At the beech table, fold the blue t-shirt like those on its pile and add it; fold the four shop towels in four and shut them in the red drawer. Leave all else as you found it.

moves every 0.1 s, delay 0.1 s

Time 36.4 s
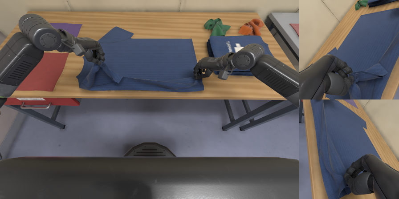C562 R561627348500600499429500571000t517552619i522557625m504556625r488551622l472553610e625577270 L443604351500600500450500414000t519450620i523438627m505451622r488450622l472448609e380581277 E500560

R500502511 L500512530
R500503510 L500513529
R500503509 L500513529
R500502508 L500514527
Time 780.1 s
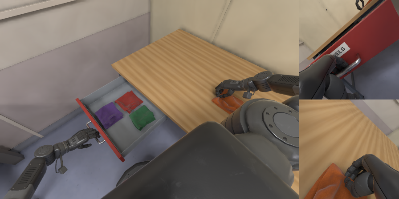C555 R605651362500600500430500572000t517546620i521559624m504559623r487558622l472560609e622555287 L420686307531591529433542438056t515489624i521418626m504418625r487417622l472415609e401615217 E466554

R501502498
R501502497t501509497i499491497m500498500r500499500
Rt501510496i499490497m500497500r500498500l500499500
Rl500498500
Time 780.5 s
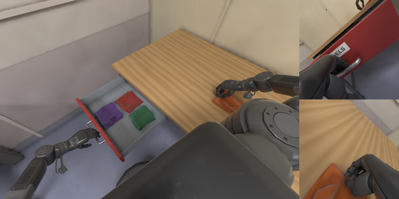C555 R606651362500600501430500572000t516546620i521559625m504558623r487557622l472559609e622555287 L420686307531591529433542438056t515489624i521418626m504418625r487417622l472415609e401615217 E466554

Rt501510496i500489496m500497499
Rr500499500
Rt501511496m500497499
Ri499489496r500499500l500499500
Rt501511495
Ri499488496m501496499r500499500
R500501499
R500497499
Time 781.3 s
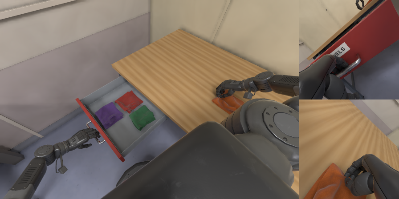C555 R606651362500600501430500572000t516547621i521559625m504557624r487554622l472556609e622555287 L420686307531591529433542439056t515489624i521418626m504418625r487417622l472415609e401615217 E466554

R500492499l500499500
R499486500t502512495i499487496m500496498r500499500
R498482500
R497481500
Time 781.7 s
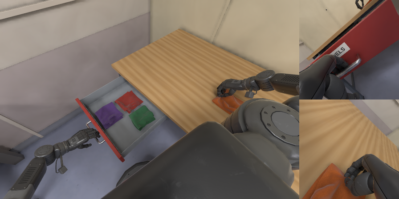C555 R606648362501600500430500572000t516546621i521558625m504556624r487554622l472555609e622553285 L419686307531591529433542439056t515489624i521418626m504418625r487417622l472415609e401615216 E466554

R497481501t502513494r500499500l501499500
R496481502i500487495
R496482502
R496486501
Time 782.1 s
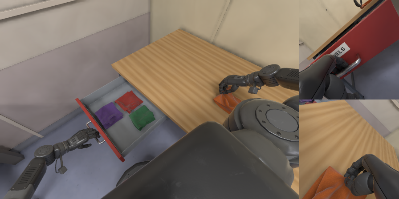C555 R605641362501600500430500572000t516546621i521558626m504555624r487552622l473554609e623549284 L419686307531591529433542438056t515489624i521418626m504418625r487417622l472415609e401615216 E466554

R496490501m500496499
R497494501
hold
Rt501514494
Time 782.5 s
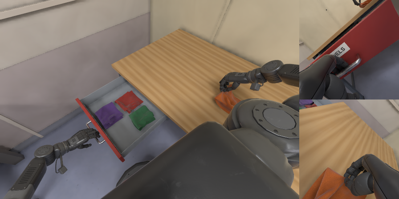C555 R604637362501600500430501572000t516546621i522558626m504555624r487552622l473554609e623547283 L419686307531591529433542438056t515489624i521418626m504418625r487417622l472415609e401615216 E466554

Rr500499500
hold
R499500500l500499500
R499502499m500496498
R500505499
R501508498
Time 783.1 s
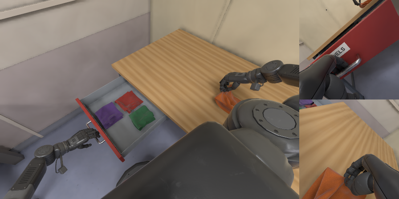C555 R604637362501600500430500572000t516546622i522558626m504555624r487551622l473553609e623547283 L419686307531591529433542438056t515489624i521418626m504418625r487417622l472415609e401615216 E466554

R502511498i498486495
R502512498
R502513498
R501513498
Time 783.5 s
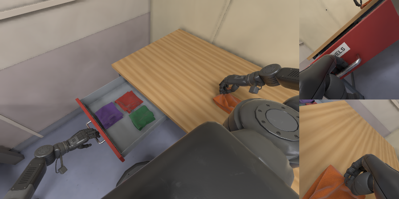C555 R605642361501600500430500572000t516546622i521558626m504554624r487551622l473553609e623549283 L419686307531591529433542438056t515489624i521418626m504418625r487417622l472415609e401615216 E466554

R501513499
R501512499
R500510500
R499507500
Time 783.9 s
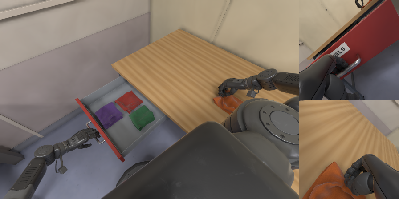C555 R606647361501600500430500572000t516546622i521557626m504554624r487551622l473553609e623553284 L419686307531591529433542438056t515489624i521418626m504418625r487417622l472415609e401615216 E466554

R499504500
hold
hold
hold
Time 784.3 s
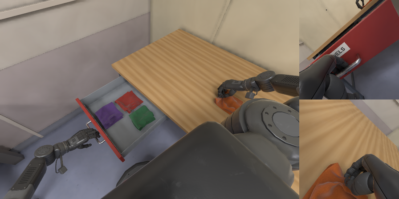C555 R607649361501600500430500572000t516546622i521558626m504554624r487551622l473553609e623554285 L420686307531591529433542439056t515489624i521418626m504418625r487417622l472415609e401615217 E466554

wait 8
Rt502512495i500487495
R498499500t501503499i500493497m501500500r500503500l499504500
R498499501t500492502i500499499m500504501r500507500l500506500
R498499501t499489502i500501499m500505501r500507500l500506500
R498498501t499484503i500505500m500510502r500509500l500507500
R498496501t499490502i500504501m500507502r500504500
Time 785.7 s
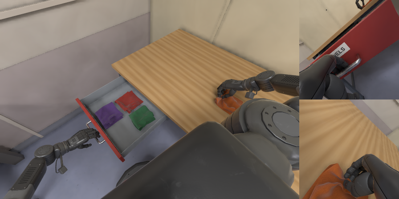C555 R606649361501600500430500572004t515538623i521558625m504556624r487558622l473559609e622554285 L419686307531591529433542438056t515489624i521418626m504418625r487417622l472415609e401615216 E466554

R498492501t500491501i500507501m500511501r500507500l500508500
R499487501t500498500i500502500m500502500r500502500l500504500
R501482499t500494500i500506500m500505500r500507500l500508500
R503480498t500499500i500501500m500499500r500502500l500502500
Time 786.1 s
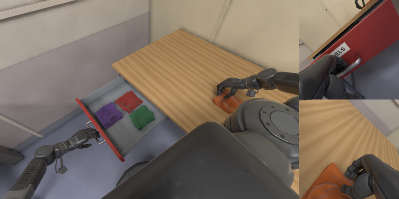C555 R606646361501600500430500572021t515529625i521564626m504566626r487564622l472566609e623552284 L419686307531591529433542438056t515489624i521418626m504418625r487417622l472415609e401615216 E466554

R504483497t500494500i500506500m500505500r500507500l500506500
R504488497t500499500i500501500m500501500r500501500l500501500
R503491497500500501500t500494500i500507500m500506500r500506500l500506500
R504493497t500499500i500501500m500501500r500501500l500501500
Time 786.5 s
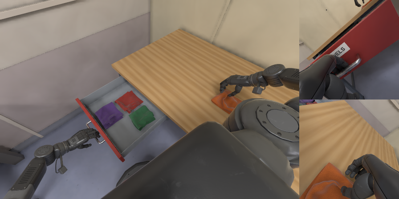C555 R608640360501600500430500572029t515525625i521568626m504569626r487569622l472571609e623549281 L419686307531591529433542438056t515489624i521418626m504418625r487417622l472415609e401615216 E466554

R504494498t500494500i500506500m500506500r500506500l500506500
R503495498t500499500i500501500m500501500r500501500l500501500
R504496497t500494500i500506500m500506500r500506500l500506500
R504497497500500500500t500499500i500501500m500500499r500501500l500501500
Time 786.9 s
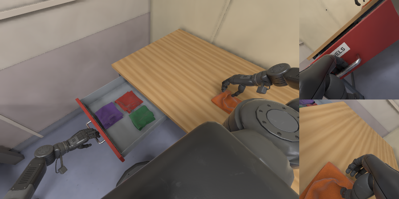C555 R610638359500600500430500572037t515521625i521573626m504573626r487574622l472576609e624549279 L419686307531591529433542438056t515489624i521418626m504418625r487417622l472415609e401615216 E466554

R503497498t500494500i500506500m500506500r500506500l500506500
R502498498t500499500i500500499m500501500r500500499l501500500
Rt500494500i500506500m500506500r500506500l500506500
R500499499t501490500i500510500m500510500r500510500l500509500
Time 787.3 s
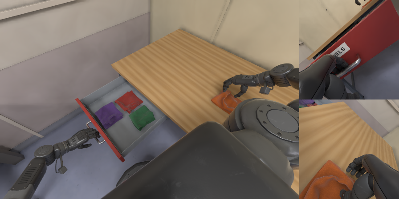C555 R612637358500600500430500572045t514517625i521577625m504577626r487577622l473580609e624549278 L419686307531591529433542438056t515489624i521418626m504418625r487417622l472415609e401615216 E466554

Rt501489500i500511500m500511500r500511500l500510499
hold
hold
Rl500503499
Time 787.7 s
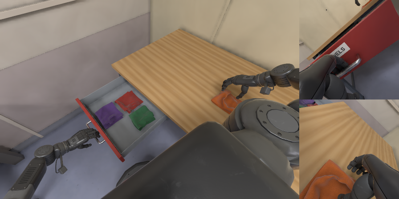C555 R612637358500600500430500572067t515506625i521588625m504588626r487588622l473587610e624549278 L419686307531591529433542438056t515489624i521418626m504418625r487417622l472415609e401615216 E466554

hold
R499501501m500499500l499503499
R501504503
R503509505500501500500t500501500i500499500r500499500l499500500
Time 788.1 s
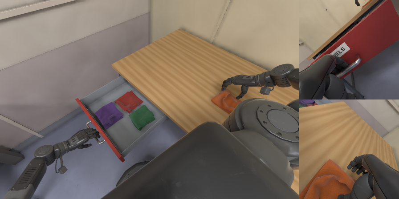C555 R612638358500600500430500572068t515505625i521588625m504588626r487589622l473588609e624549278 L419686307531591529433542438056t515489624i521418626m504418625r487417622l472415609e401615217 E466554

R504514506t500507500i500495500m500498500
R504518505500501500500t499500500i500499500m500499500r500498500
R503519504t500506500i500496500m500497500
R502516503t500498500i500501500m500499500l499504499e498516504
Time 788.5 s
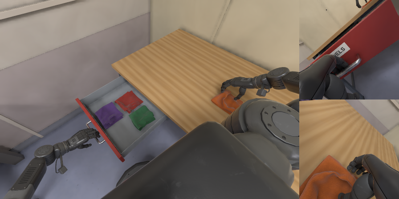C555 R614644360499600500431499572063t515508625i521585625m504587626r487587622l473587610e623553281 L419686307531591529433542438056t515489624i521418626m504418625r487417622l472415609e401615216 E466554

R500513501
R499508500m500501500l500503499
hold
Rl501499500
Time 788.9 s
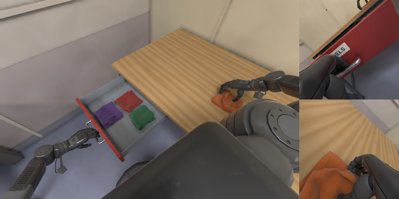C555 R614649360499600500431499572063t515508625i521586625m504586626r487587622l472590609e623558282 L419685307531591529433542438056t515489624i521418626m504418625r487417622l472415609e401615216 E466554

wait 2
Rt500500499
R499500500
hold
R499500501
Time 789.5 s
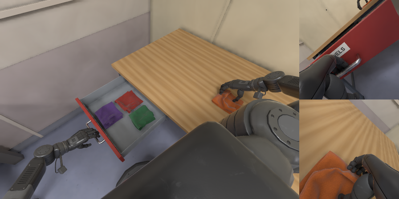C555 R615649360499600500431499572064t515508624i521586625m504586626r487587622l473589609e623558283 L419685307531591529433542438056t515489624i521418626m504418625r487417622l472415609e401614216 E466554

R498500501
R498501500
hold
Rt500500501
Rt500498501i500503500m500502500r500502500l500501500
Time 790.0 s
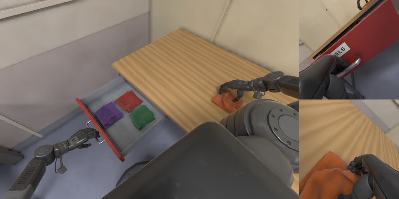C555 R614649361499600500431499573065t515506624i521586625m504586626r487587622l473589609e623558283 L420685307531591529433542438056t515489624i521418626m504418625r487417622l472415609e401615216 E466554

R500501499
R501500498t500496500i500504500m500504500r500504500l500503499
R501500497t500496500
R501500497t501493500i500504500m500504500r500504500l500504499
R501500498
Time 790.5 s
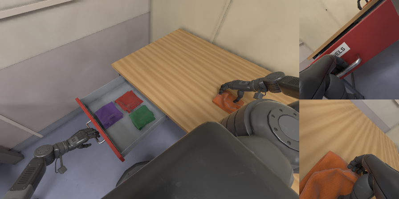C555 R615650360499600500431500573072t514503625i521590625m504590626r487591622l473591609e623558282 L420685307531591529433542438056t515489624i521418626m504418625r487417622l472415609e401615216 E466554

R501500498t501493500i500504500m500504500r500504500l499505498
R501500498t500494499
R501500498t500493499i500504500m500504500r500505500l500503499
R501500498m500503500l500502499
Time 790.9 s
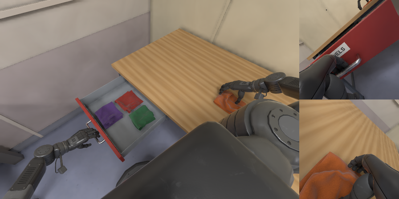C555 R616650359499600500431500573083t515496624i521594625m504594626r487595622l472596606e623558282 L420685307531591529433542439056t515489624i521418626m504418625r487417622l472415609e401615216 E466554

R501500498t500494499i500504500m500505500r500504500l500503499
R501500497m500503500
R501500497t500495499i499504500m500504500r501504500l500504498
R501500498
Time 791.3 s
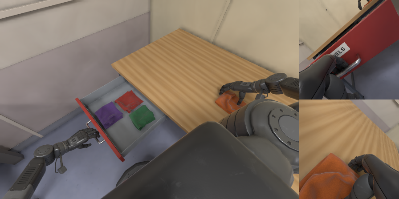C555 R617650358499600500431500573094t515490623i521599625m504599626r487599622l472599605e623559281 L420685307531591529433542438056t515489624i521418626m504418625r487417622l472415609e401615216 E466554

Rt501499500
hold
Rt501502501
R499499499t500502501
Rt500503501
Rt500503501
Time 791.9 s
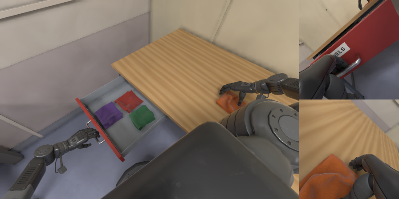C555 R617650358500600500431500572096t515489624i521602625m504601626r488602622l472601604e623559281 L420685307531591529433542438056t515489624i521418626m504418625r487417622l472415609e401615216 E466554

R499499501t500503501
R499496501
R498493501i500499500r500498500l500498501
R498490500t500506502i500497501m500499500r500494500l500495502
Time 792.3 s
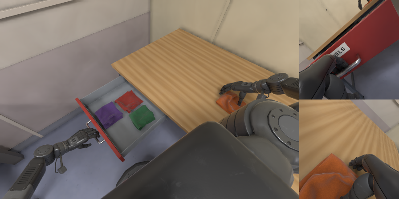C555 R617649358500600500431500573095t515492624i521602625m504601626r488602622l472601604e623558281 L419685307531591529433542438056t515489624i521418626m504418625r487417622l472415609e401615216 E466554

R498488500501501500500t500501500i500499500r500499500l500499500
R497489500500502500500t500503500i500496500m500496500r500498500l500499501
R496491501499503500500r500497500l500498501
R495493501499503499500i501497500m500496500
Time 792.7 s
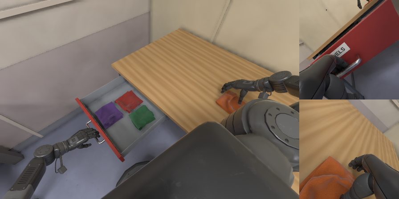C555 R617646358499600500432499574089t515495625i520597626m504599626r488598622l472599605e623556279 L419685307531591529433542439056t515489624i521418626m504418625r487417622l472415609e401615216 E466554

R495495501t500506500i501497500m500496500r500495500l500495502
R494495500500503499500t500503499i500497500m500496500r499496500
R494496500499503499500t500505500i500497500m500495500r499495500l500495502
R493497500499503499500i500497500m500495500r500495500
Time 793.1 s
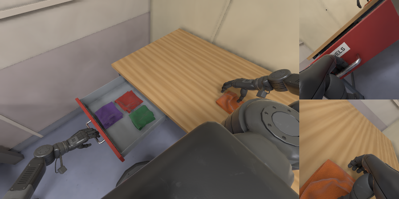C555 R615644358501600499436501577078t515500625i521594626m504594626r488592622l472593607e624553278 L419685307531591529433542438056t515489624i521418626m504418625r487417622l472415609e401615216 E466554

R494498501t500503500i500493500m500495500r500495500l500495501
R494498500i500497500m500495500r500495500
R494499500t500507500i500494500m500495500r500495500l500495500
R494499500t500508500i500497500m500495500r500495500
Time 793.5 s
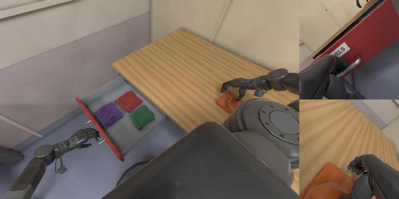C555 R613643358501600499437502578069t515504625i521588626m504587626r487586622l472587609e624551279 L419685307531591529433542438056t515489624i521418626m504418625r487417622l472415609e401615216 E466554

R494499501t500509500i500493500m500495500r500495500l500495500
R494499501t500502500i500497500m500495500r500496500
R494500500t500502500i500493500m500495500r500495500l500495500
R494500500t500503500i500496500m500495500r500496500
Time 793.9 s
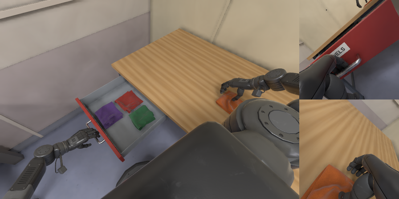C555 R611644358501600499437502578055t515512625i521582626m504581626r487581622l472582609e624551279 L419685307531591529433542438056t515489624i521418626m504418625r487417622l472415609e401615216 E466554

R494500500t500503500i500496500m500495500r500496500l500497500
R495500500t500503500i500496500
R497500500t500504500
Rt500502499i500498499
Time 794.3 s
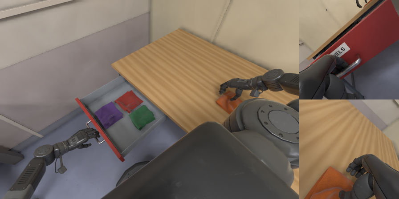C555 R610644358501600499437502578047t515515625i521577626m504576626r487576622l472579609e624551279 L419685307531591529433542438056t515489624i521418626m504418625r487417622l472415609e401615216 E466554

Rt500508499i500495499m500498499
Rt500502500i500500499m500500499
Ri500501500
Rm500501500
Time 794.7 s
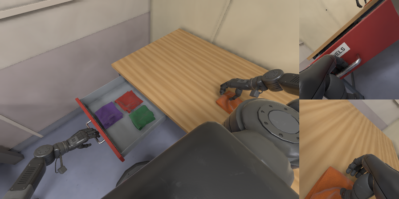C555 R610644358501600499437502578040t515520624i521574625m504575625r487576622l472579609e624551279 L419685307531591529433542438056t515489624i521418626m504418625r487417622l472415609e401615216 E466554

R499502501
R499505501
R498509500
R498511500
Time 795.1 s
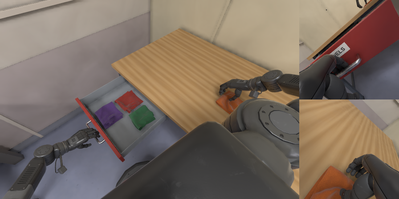C555 R610646358501600499437502578042t515519625i521575625m504576625r487576622l472579609e624551280 L419685307531591529433542438056t515489624i521418626m504418625r487417622l472415609e401615216 E466554

R499509500
R499505501
R499502500
hold
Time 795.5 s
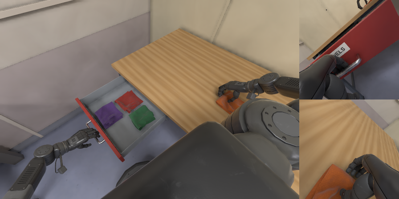C555 R609649358501600499437502578042t515519625i521575625m504576625r487576622l472579609e623554281 L419685307531591529433542438056t515489624i521418626m504418625r487417622l472415609e401615216 E466554

hold
hold
R499500500
R499501500
R499502501
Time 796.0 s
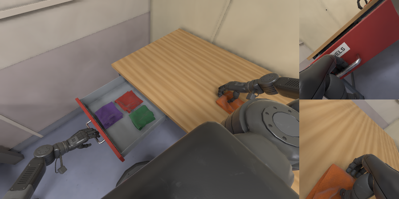C555 R610650358501600499437502578042t515519625i521575625m504576625r487576622l472579609e623554281 L419685307531591529433542438056t515489624i521418626m504418625r487417622l472415609e401615216 E466554

R499502500
R499503500
hold
R499502500
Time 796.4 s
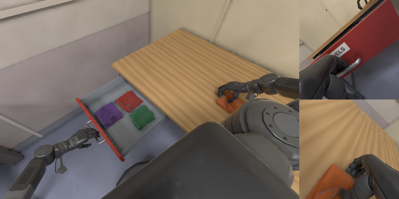C555 R610650359501600499437502578042t515518625i521575625m504576625r487576622l472579609e623555282 L420686307531591529433542439056t515489624i521418626m504418625r487417622l472415609e401615216 E466554

Rt500500499
Rt500501499m500501500r500496500l500496500
R500502499t500510499i500496500m500498500r500495500l500494500
R500501498t501518497i500492499m500496499
R501501498t502524495i500489498m500494499
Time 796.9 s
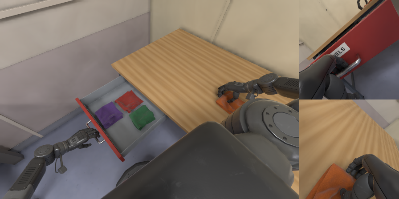C555 R610650358501600498437502578039t515521624i521574625m504575625r487572622l472574609e623554282 L420685307531591529433542439056t515489624i521418626m504418625r487417622l472415609e401615216 E466554

R500502498t502521495i500490498m500494499r500497500l501498500
R500501499t501513496i500492498m500494499r500496500l501496500
R500500498t500508498i500494499m500494500r500495500l500495500
R501500497t500505499i500494499m500495500r500495500l500495500
